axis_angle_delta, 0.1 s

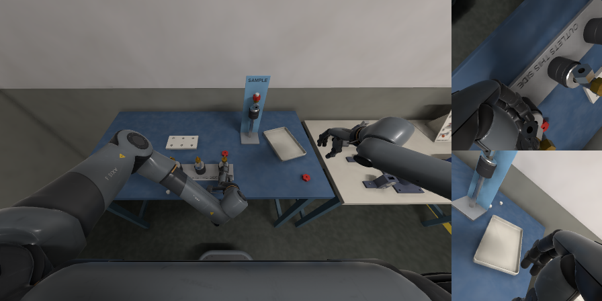R 500 -400 223, 0 1 -100, 100 0 0, 43, tips 16 17 123, 26 77 124, 6 76 124, -13 40 67. L 494 7 91, 100 -1 0, -1 -22 98, 18, tips 17 -30 123, 25 -67 125, 6 -62 123, -14 -43 56. Base. Head 0 52. Camera 124 0 696, 62 0 -79, 0 -100 0

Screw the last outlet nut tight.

right position: 0.1 0.0 -0.1; gripper: 4.3; thumb: 0.0 -0.1 0.0; index: 0.0 0.0 0.0; ring: 0.0 0.0 -0.1
left position: 0.0 -0.2 0.0; rotation: -0.13 -0.03 0.99 0.5; gripper: 0.2; thumb: 0.1 -1.2 -0.3; index: 0.0 0.7 -0.2; middle: 0.0 0.2 -0.1; ring: 0.0 0.0 0.0
base: 0.0 0.0 0.0
